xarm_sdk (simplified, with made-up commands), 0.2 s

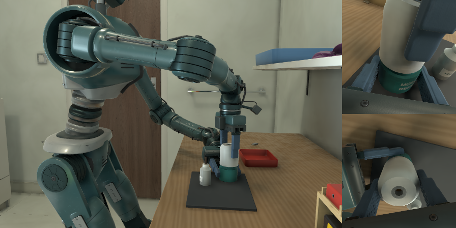R 448 -36 880, 0 0 -100, 43 -90 0, 57. L 446 -34 811, 26 -90 -33, -96 -28 0, 57. Base. Camera 376 -945 1129, -12 98 -14, 99 12 0
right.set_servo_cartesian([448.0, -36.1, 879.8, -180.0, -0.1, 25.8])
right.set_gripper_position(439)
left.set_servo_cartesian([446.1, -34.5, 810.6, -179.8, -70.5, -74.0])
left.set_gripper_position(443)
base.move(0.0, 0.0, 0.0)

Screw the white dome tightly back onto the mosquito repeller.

right.set_servo_cartesian([446.9, -36.2, 875.8, -179.9, 0.4, -3.2])
right.set_gripper_position(365)
left.set_servo_cartesian([446.1, -34.6, 810.7, -179.6, -70.4, -74.3])
left.set_gripper_position(369)
base.move(-0.1, -0.2, 0.0)
